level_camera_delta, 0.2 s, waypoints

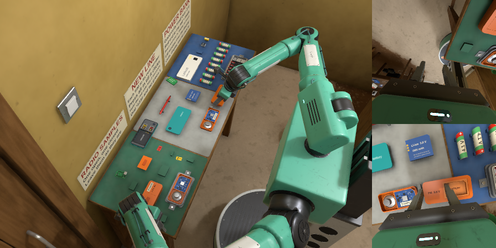R 158 1207 983, -34 93 17, 45 0 89, 56. L -91 1159 319, 33 92 -18, 39 4 92, 46. Base. Camera 1240, 0 82 57, 100 0 0

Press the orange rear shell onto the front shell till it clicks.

R493473482501500498490 L500500500 B500500500
